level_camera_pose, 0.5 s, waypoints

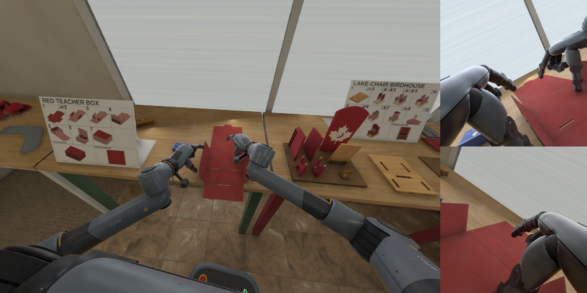R 61 525 501, -28 90 35, -21 -41 89, 62, tips 17 -7 123, 28 99 125, 6 44 75, -13 40 67. L -97 488 407, 37 82 44, -19 52 -83, 61, tips 16 7 124, 28 -98 125, 6 -44 75, -13 -40 67. Base. Head 11 46. Camera 564, 0 72 70, 100 0 0
R515631375472590535479459589062t500500500i500500500m500500500r500500500 L476622352537582544481552417061t500500500i500500500m500500500r500500500 B500500500 E500500

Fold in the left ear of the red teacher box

R515633376472589536480458588061t502501500i499500500 L476627350538581544482553417062m500500499r500500499
